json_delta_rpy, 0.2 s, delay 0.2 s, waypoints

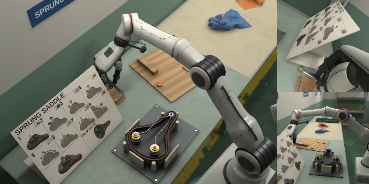R 742 97 99, -4 0 -100, 20 98 0, 7, tips 21 50 177, 35 78 179, 8 80 178, -14 61 79, -31 60 72. Base. Camera -50 730 1256, 44 -45 -77, -72 -70 -1

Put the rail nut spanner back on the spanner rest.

{"arm": {"position": {"x": 0.0, "y": 0.0, "z": -50.0}, "rotation": {"roll": 0.2, "pitch": -0.5, "yaw": 13.7}, "grip": 0.00, "thumb": {"thumb_x": 3.5, "thumb_y": 28.2, "thumb_z": -10.1}, "index": {"index_x": -4.0, "index_y": -14.7, "index_z": -5.8}, "middle": {"middle_x": -0.4, "middle_y": -11.8, "middle_z": -5.9}, "ring": {"ring_x": -0.2, "ring_y": 0.3, "ring_z": -0.4}, "little": {"little_x": 0.6, "little_y": 0.0, "little_z": 0.1}}, "base": {"forward": 0.4, "left": 0.0, "turn_left": 0.0}}
